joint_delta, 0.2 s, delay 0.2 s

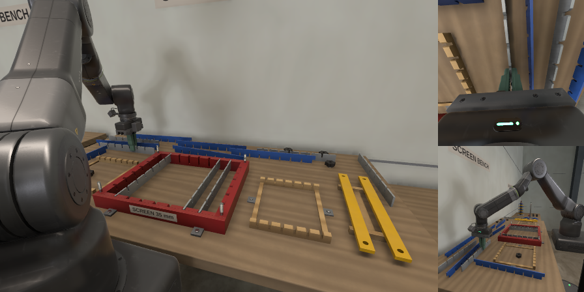R joints -37 63 57 0 61 -53, 618 340 23, 0 0 -100, 100 1 0, 4. Torso joints 495. Base. Camera -61 -279 345, 88 30 -36, 31 -95 -2

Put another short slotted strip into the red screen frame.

R504447500504553475496 B500500500
